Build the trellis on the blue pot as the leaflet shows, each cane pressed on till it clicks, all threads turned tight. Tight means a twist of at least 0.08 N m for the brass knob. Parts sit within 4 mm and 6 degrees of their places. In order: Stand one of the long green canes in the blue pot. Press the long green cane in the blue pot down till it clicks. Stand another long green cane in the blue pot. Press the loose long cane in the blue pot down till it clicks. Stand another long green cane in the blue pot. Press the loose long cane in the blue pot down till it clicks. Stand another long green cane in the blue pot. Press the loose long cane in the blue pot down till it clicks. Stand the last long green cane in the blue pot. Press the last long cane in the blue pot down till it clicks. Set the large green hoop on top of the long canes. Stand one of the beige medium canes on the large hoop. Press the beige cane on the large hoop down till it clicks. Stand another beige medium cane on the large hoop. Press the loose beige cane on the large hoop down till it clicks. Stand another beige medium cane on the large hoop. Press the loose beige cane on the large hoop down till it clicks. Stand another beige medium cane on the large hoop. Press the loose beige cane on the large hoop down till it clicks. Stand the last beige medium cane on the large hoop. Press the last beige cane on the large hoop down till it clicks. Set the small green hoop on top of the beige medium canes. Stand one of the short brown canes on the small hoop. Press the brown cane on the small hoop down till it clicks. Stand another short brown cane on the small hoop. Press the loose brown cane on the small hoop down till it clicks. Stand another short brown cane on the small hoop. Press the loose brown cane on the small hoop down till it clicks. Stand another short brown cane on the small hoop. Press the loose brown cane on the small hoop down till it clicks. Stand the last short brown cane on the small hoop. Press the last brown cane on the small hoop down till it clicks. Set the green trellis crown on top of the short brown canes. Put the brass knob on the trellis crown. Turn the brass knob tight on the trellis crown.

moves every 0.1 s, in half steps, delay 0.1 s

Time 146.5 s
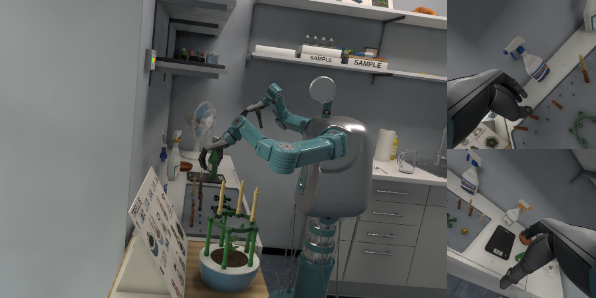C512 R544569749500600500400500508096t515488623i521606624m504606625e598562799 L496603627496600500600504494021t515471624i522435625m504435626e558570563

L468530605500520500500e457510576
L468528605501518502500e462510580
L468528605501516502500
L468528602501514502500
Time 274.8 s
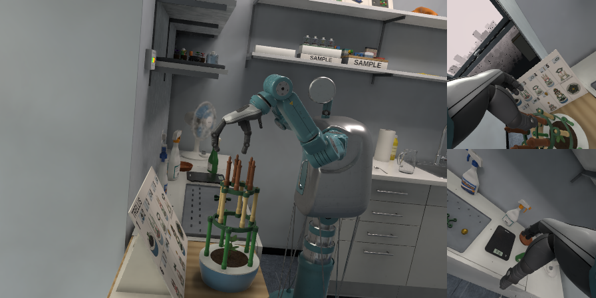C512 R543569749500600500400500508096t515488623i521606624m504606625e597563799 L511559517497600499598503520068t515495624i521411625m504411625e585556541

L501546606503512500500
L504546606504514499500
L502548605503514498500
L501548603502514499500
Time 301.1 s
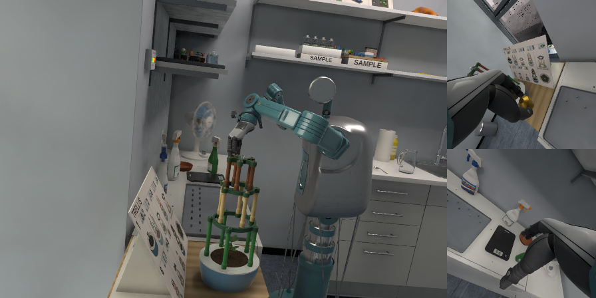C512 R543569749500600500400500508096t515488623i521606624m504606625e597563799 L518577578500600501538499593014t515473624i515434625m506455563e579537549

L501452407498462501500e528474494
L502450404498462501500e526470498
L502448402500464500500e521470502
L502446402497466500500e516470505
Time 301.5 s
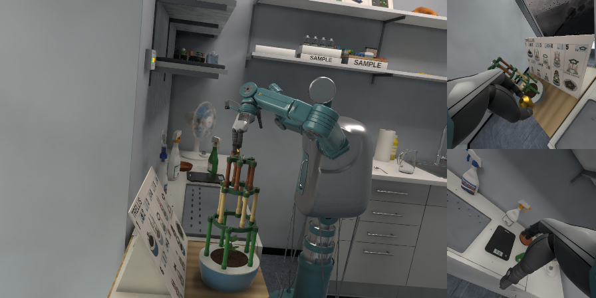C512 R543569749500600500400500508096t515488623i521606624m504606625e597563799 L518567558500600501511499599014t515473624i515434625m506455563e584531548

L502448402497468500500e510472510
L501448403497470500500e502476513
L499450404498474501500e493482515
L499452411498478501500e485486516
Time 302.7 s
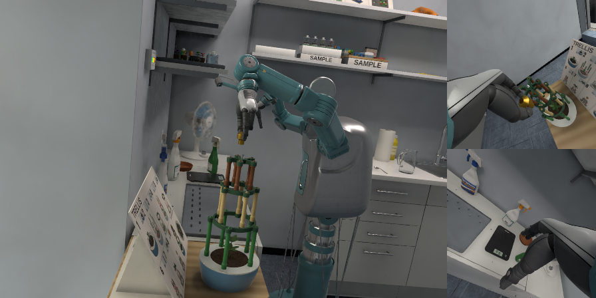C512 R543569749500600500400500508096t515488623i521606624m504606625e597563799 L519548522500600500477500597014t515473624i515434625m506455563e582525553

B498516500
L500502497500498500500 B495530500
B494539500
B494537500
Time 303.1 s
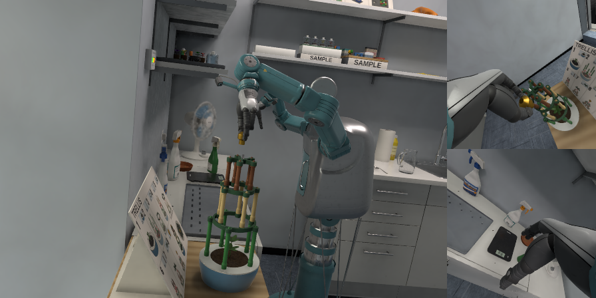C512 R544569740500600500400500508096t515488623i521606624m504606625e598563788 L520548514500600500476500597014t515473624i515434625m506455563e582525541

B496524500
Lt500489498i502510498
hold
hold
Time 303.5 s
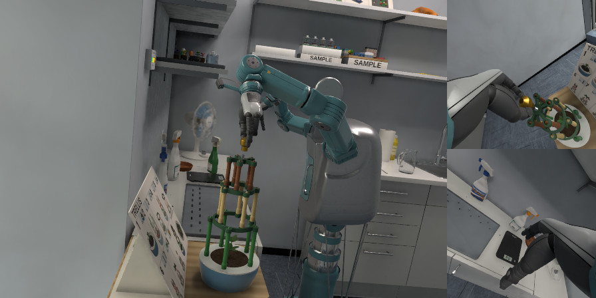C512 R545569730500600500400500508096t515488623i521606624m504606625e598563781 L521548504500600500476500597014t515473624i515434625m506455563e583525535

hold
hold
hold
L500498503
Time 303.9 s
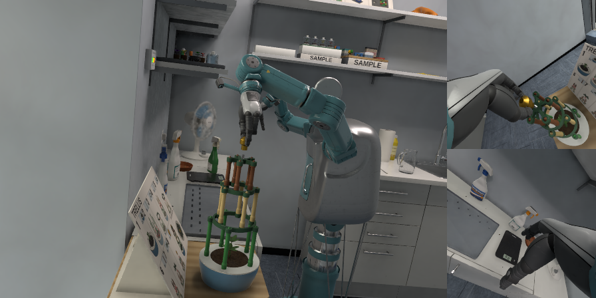C512 R545569731500600500400500508096t515488623i521606624m504606625e598563782 L520548505500600500476500597014t514473624i516433625m506455563e583525535

hold
hold
hold
L499506498
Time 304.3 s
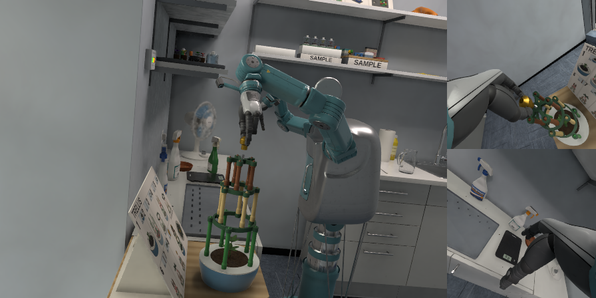C512 R545569731500600500400500508096t515488623i521606624m504606625e598563782 L520548505500600500476500597014t514473624i516433625m506455563e583525535

L499512496500500497500
L499512496
L500510497
L500510500
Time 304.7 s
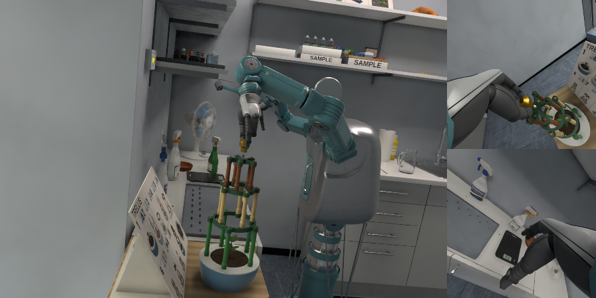C512 R545569731500600500400500508096t515488623i521606624m504606625e598563782 L520550504501600500476500597014t514473624i516433625m506455563e582526535

L500512500
L500512500
L500510500t502490497
L500508500
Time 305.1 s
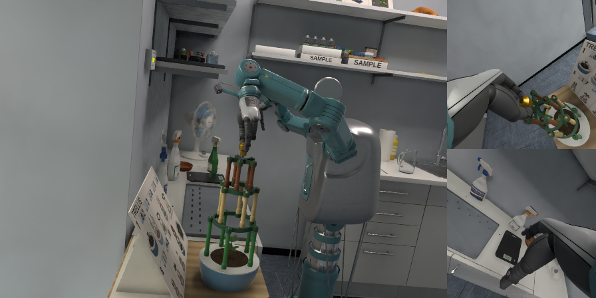C512 R545569731500600500400500508096t515488623i521606624m504606625e598563782 L520552504501600500476500597014t514473624i516433625m506455563e583527534

hold
L500502500
hold
hold
L500500500500504503500t502484496i502515496
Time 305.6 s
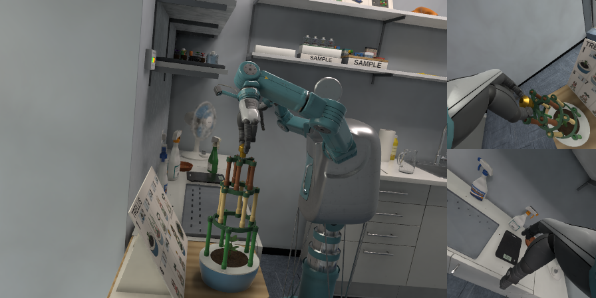C512 R545569731500600500400500508096t515488623i521606624m504606625e598563782 L520554504501600500476500597014t515473624i516434625m506455563e583528534

L501500502500510503500t502482495i502518495
L501500502500522503500
L501500502500536500500e523528473
L498502501500564500500t501482495i503518494
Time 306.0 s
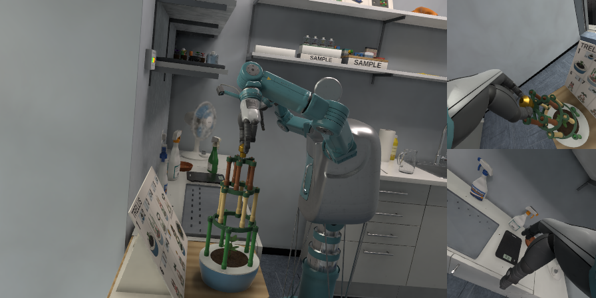C512 R545569731500600500400500508096t515488623i521606624m504606625e598563782 L520554504500600500487500599013t516473624i515434625m506455563e587531530

L500502500502590499500e553562454
L500500500503604500500
L500500497501606502500
L500500500500606500500
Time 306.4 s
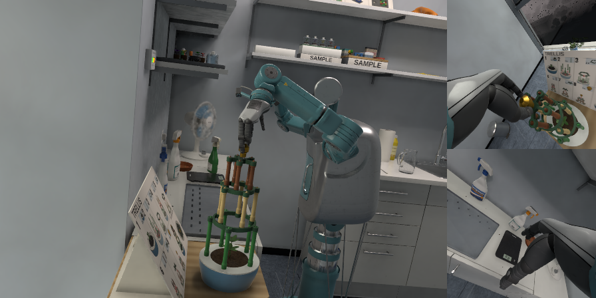C512 R545569731500600500400500508096t515488623i521606624m504606625e598563782 L520554504500600501550499587013t516473624i515434625m506455563e597543522

L500500500500606500500e524540485
L500500500500606500500
L502502499500606500500
L500500500500606500500
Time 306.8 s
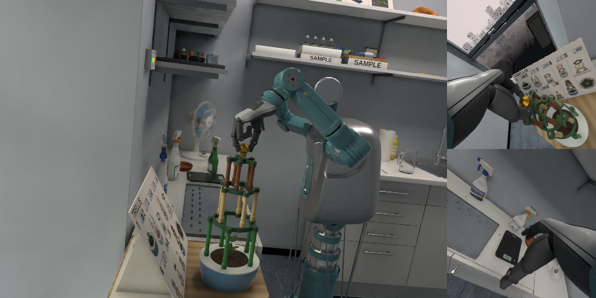C512 R545569731500600500400500508096t515488623i521606624m504606625e598563782 L520554504500600501596499527013t516473624i515434625m506455563e600548520

L500500500500602500500
L498500501500574503500
L498500501500542503500
hold
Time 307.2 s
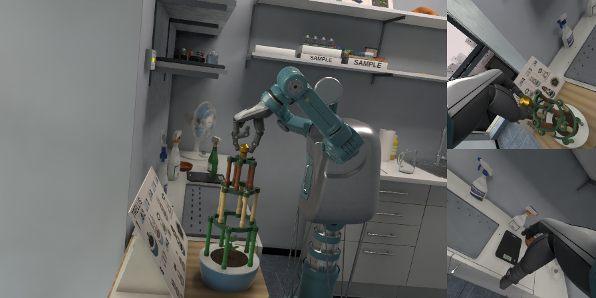C512 R545569731500600500400500508096t515488623i521606624m504606625e598563782 L520554504500600501595500469013t516473624i515434625m506455563e594543522

L500498500499504498500
hold
hold
hold
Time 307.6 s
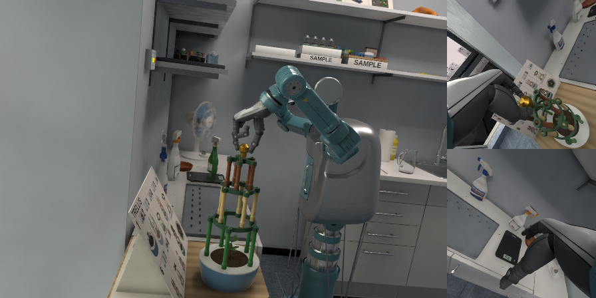C512 R545569731500600500400500508096t515488623i521606624m504606625e598563782 L520554504500600500593500462013t516473624i515434625m506455563e592542523

L500500500500496500500t500491498i501509498
L500502500500492500500t500501500i500501500
L501500502500480500500i500499500
L502500499500464500500t500501500i500498500
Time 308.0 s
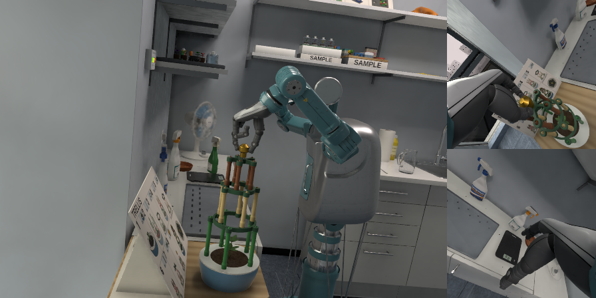C512 R545569731500600500400500508096t515488623i521606624m504606625e598563782 L520554504500600500594500466016t516475624i515433626m506455563e593543523

L502502499500436500500t500501500i500498500
L502502499500410500500t500502500i500498500
L500500500500396500500t500504500i500496500m500501504
L498498501500394500500t500503500m500501506
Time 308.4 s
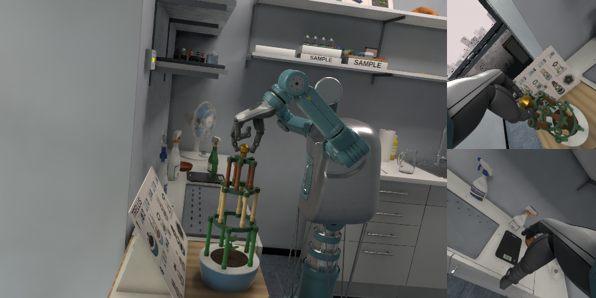C512 R545569731500600500400500508096t515488623i521606624m504606625e598563782 L521554504500600500598500518018t515476624i515431626m506455563e599548520

L498500501500394500500m500500506
L498500501500394500500m500500506e475472513
L500500500500394500500m500500505
L500498500498396501500m500501504
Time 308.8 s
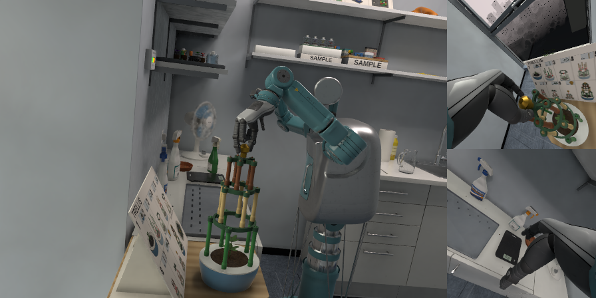C512 R545569731500600500400500508096t515488623i521606624m504606625e598563782 L520554504500600500550500587022t515479624i515427626m506456571e595544522

L498502501500406500500m500500502e449460532
L497502502500420500500m500500502e460446537
L500500500500430500500e470436540
L503496498498448501500e478448534
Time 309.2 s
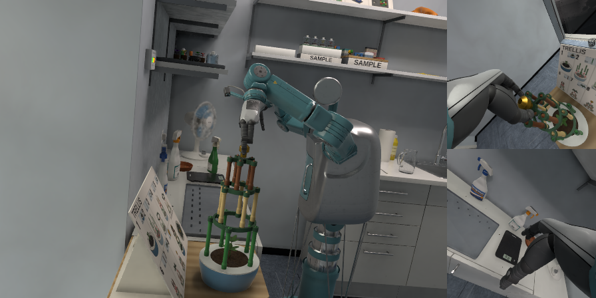C512 R544569731500600500400500508096t515488623i521606624m504606625e598563782 L520554505500600500497500600022t515479624i515427626m506457574e587537527

L502496499498468501500
L500500500500486500500
hold
L500500500
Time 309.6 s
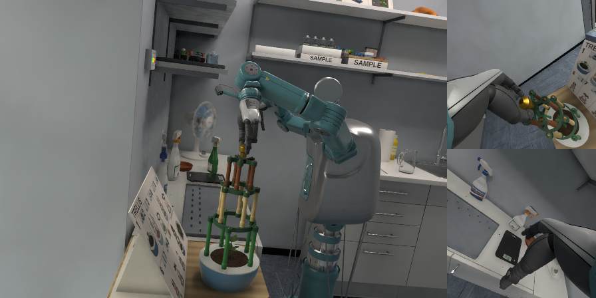C512 R545569731500600500400500508096t515488623i521606624m504606625e598563782 L520554504500600500476500597022t515479624i515427626m506457574e583530532

hold
Li500502500
L500502500500502500500t500494500i500506500
L500502500500506500500t500490500
L500500500500516500500t500495500i500506500
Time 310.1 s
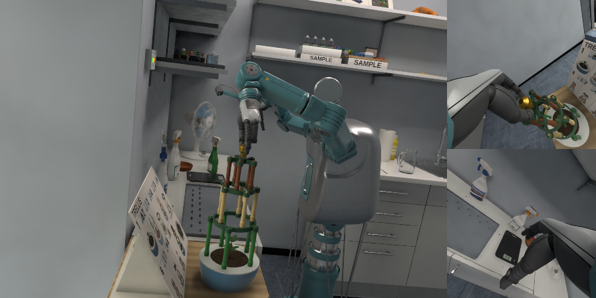C512 R545569731500600500400500508096t515488623i521606624m504606625e598563782 L520554504500600500478500598015t515474624i515431626m506457574e584530532

L500500500500530500500t500501500i500502500
L500500500500554500500t500495498i501509498m500500499
L500500500501582502500t501486496i503515495m500500497e550550456
L500500500501600502500t501481495i503519494
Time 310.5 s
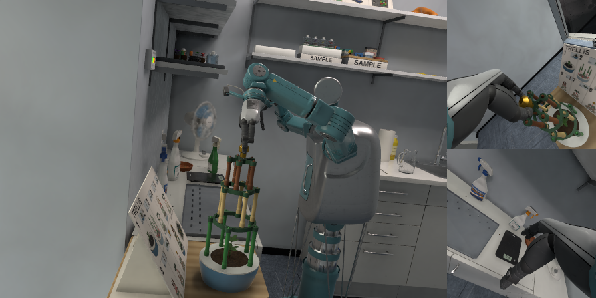C512 R545569731500600500400500508096t515488623i521606624m504606625e598563782 L520554505500600500517500599013t516473624i515434625m506456573e591536526

L500500497500604500500m500500497
L500500500500604500500m500500497e535554474
L500500500500606500500t501482495m500500497
L502500499500606500500m500500497
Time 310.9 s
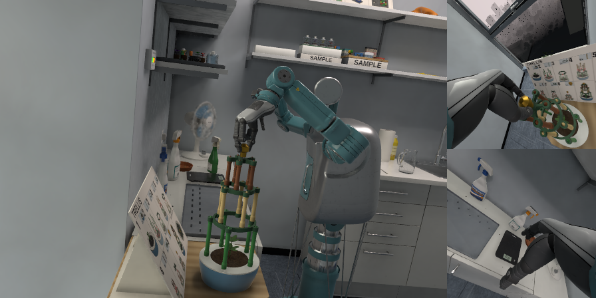C512 R545569731500600500400500508096t515488623i521606624m504606625e598563782 L520554504500600500580500559013t516473624i515434625m507456569e599547520

L500500500500606500500
L500500500500606500500m500500497
L500500500500606500500
L500498500498586501500m500500497
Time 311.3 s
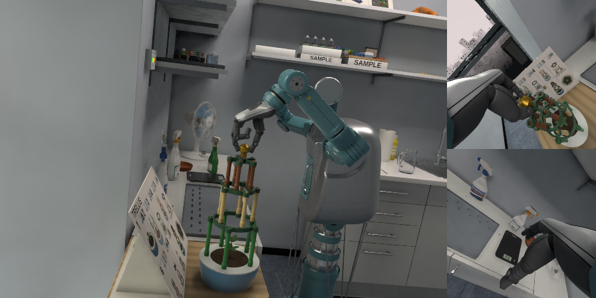C512 R545569731500600500400500508096t515488623i521606624m504606625e598563782 L520554504501600501599500487013t516473624i515434625m507456566e597546521

L500500500498554501500
L500500500498526501500
Lm500499498
hold
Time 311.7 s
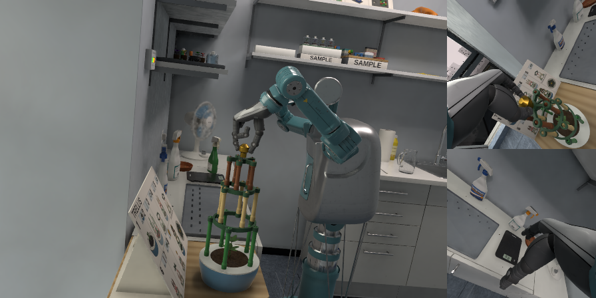C512 R545569731500600500400500508096t515488623i521606624m504606625e598563782 L520554504499600500592501462013t516473624i515434625m507456564e593542523

hold
L501500502500496500500t501487497i502512497
L500500500500490500500t500496499i500504499
L500500500502478499500t500501500i500499500m500500501
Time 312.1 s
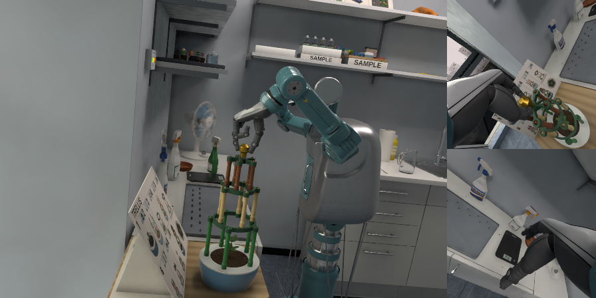C512 R545569731500600500400500508096t515488623i521606624m504606625e598563782 L520554504500600500594500465014t516473624i515434625m507455562e594543523

L500500500500464500500t500502500i500499500
L500500500499436498500t500502500i500499500
L500500500499410498500t500502500i500498500
L500500500500396500500t500504500i500496500
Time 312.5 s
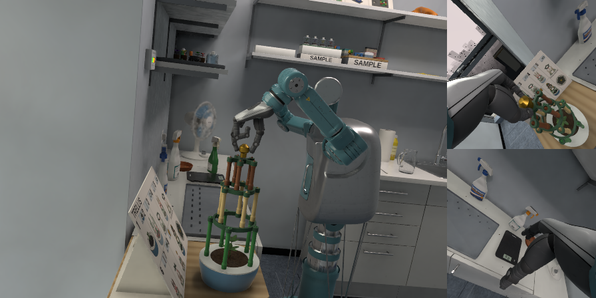C512 R545569731500600500400500508096t515488623i521606624m504606625e598563782 L520554504501600500600499499017t515476624i515432625m507455563e597546521

L500500500501394502500
L500500500501394502500m500501503
L498500501500394500500t500501500m500500506e475472513
L498500501500394500500m500500506
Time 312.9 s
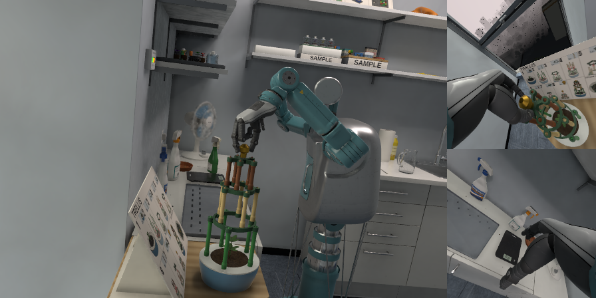C512 R545569731500600500400500508096t515488623i521606624m504606625e598563782 L520554504500600500572500569022t515479624i515428625m507456565e598548520

L500498500500396500500m500500506
L500502500500406500500m500501505e449460532
L498502501500420500500m500500502e462446536
L498498501500430500500m500500502e468438541
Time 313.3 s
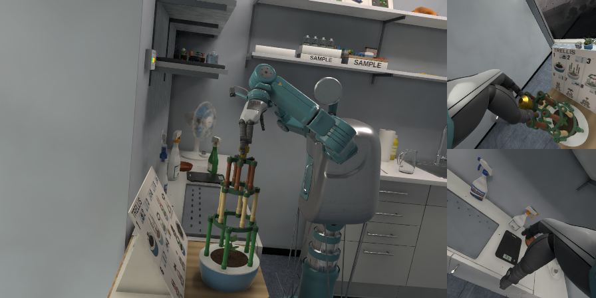C512 R544569731500600500400500508096t515488623i521606624m504606625e598563782 L520554504500600501503499600022t515479624i515428625m507457573e587537527

L502496499498448501500e476446535
L502498499498468501500
hold
hold
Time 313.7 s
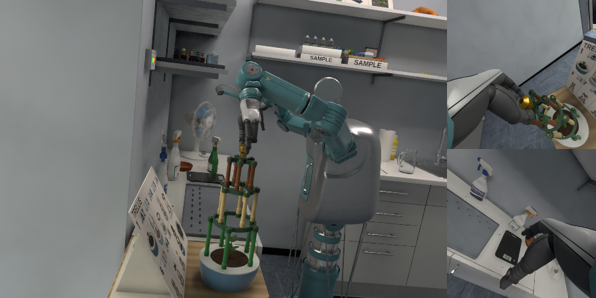C512 R545569731500600500400500508096t515488623i521606624m504606625e598563782 L520554504499600500476500597022t515479624i515428625m507456574e584530532

L500500500500500500500
hold
Lt500499500i500501500
L498500501500504500500t500494500i500506500
L498500501500508500500t500490500
L500500500500516500500t500495500i500506500
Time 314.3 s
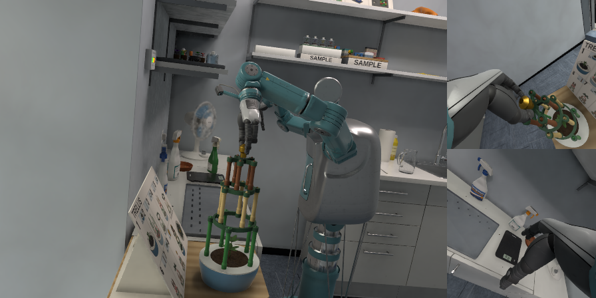C512 R545569731500600500400500508096t515488623i521606624m504606625e598563782 L520554504500600500478500597017t515476624i515431626m507456574e584530532

L500500500500528500500t500501500i500502500
L500502500502552499500t500495498i501509498m500500499
L500502500502582499500t501486496i502515495m500500497e548550457
L500502500500600500500t501481495i503519494
